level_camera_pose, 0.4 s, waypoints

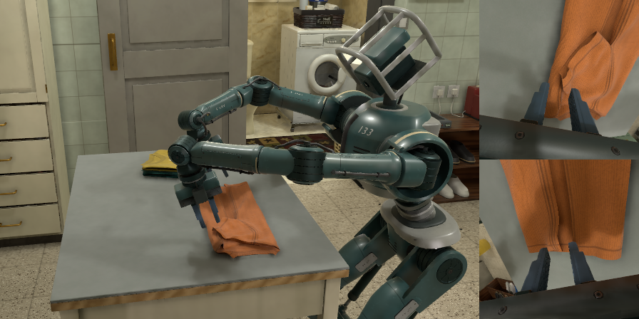R -56 653 1550, 41 91 9, -88 42 -20, 28. L -72 647 1235, 29 95 7, 93 -30 20, 29. Base. Camera 709, 0 36 93, 100 -1 0
R486663637541591509412542480028 L482662559529595507593470520029 B500500500

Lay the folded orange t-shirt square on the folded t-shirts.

R487652635521598505405522479034 L483652558515599504597485521035
